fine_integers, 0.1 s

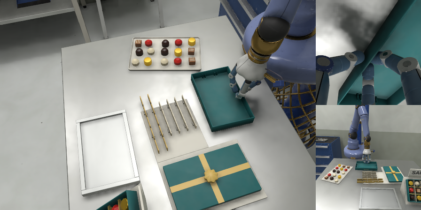R 298 210 923, 18 2 -98, 97 12 18, 9, tips 0 -15 145, 10 6 146, -10 5 146. Camera 581 743 1657, -2 -58 -82, -99 12 -6
29823,21016,92331,19900,22612,2094,912,0,-1510,14523,968,564,14568,-998,546,14571

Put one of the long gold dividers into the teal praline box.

29821,20986,93432,19900,22612,2099,1392,0,-1445,14569,1277,736,14668,-1307,717,14671
